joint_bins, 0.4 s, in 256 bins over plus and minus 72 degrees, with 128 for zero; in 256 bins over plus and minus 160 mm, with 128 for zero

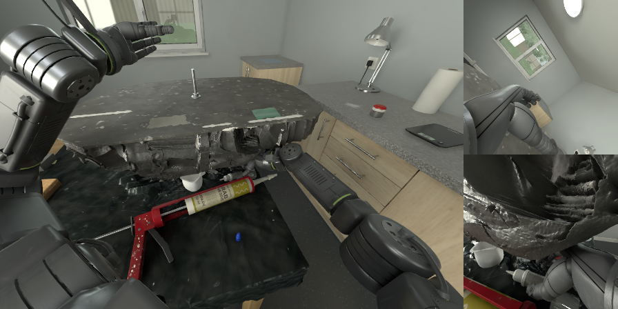R joints 75 -15 -79 33 129 -53 -20, 518 259 927, -56 48 -67, 55 83 13, 36, tips 13 15 104, 20 64 105, 5 64 105, -9 34 56, -17 33 50. L joints -4 79 56 135 48 -68 139, 424 386 1337, 90 -43 12, -43 -90 -1, 81, tips 13 10 103, 18 -89 104, 3 -89 105, -11 -90 102, -24 -88 86. Torso joints 670. Camera 128 47 1353, 68 40 -62, 51 -86 0

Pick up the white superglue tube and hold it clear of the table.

128 122 130 118 128 119 117 115 128 128 128 128 128 128 128 128 128 128 128 128 128 128 128 128 128 128 128 128 128 128 255 128 128 128 128 128 128 128 128 128 128 128 128 128 128 128 128
